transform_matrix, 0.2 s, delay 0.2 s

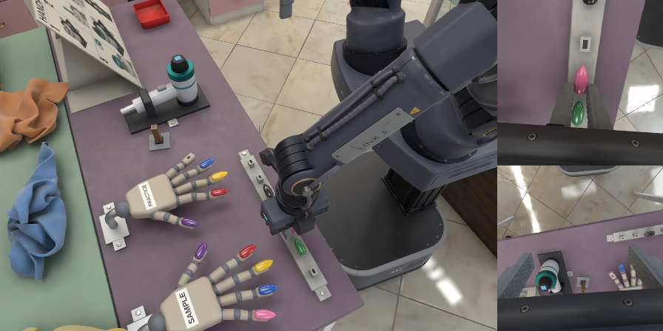R 368 -81 327, 0 0 -100, 0 100 0, 110. L 451 242 36, 0 0 -100, -99 -10 0, 15. Base. Camera 604 519 716, -15 -55 -82, -94 33 -4
right matrix: -1.000 0.000 -0.002 0.368 0.000 1.000 -0.001 -0.081 0.002 -0.001 -1.000 0.327; gripper: 0.110
left matrix: 0.101 -0.995 0.000 0.451 -0.995 -0.101 -0.001 0.242 0.001 0.000 -1.000 0.036; gripper: 0.015
base: 0.000 0.000 0.000

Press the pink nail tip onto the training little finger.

right matrix: -1.000 0.000 -0.001 0.369 0.000 1.000 -0.001 -0.081 0.001 -0.001 -1.000 0.327
left matrix: 0.066 -0.998 -0.001 0.455 -0.998 -0.066 -0.002 0.236 0.002 0.001 -1.000 0.060; gripper: 0.000
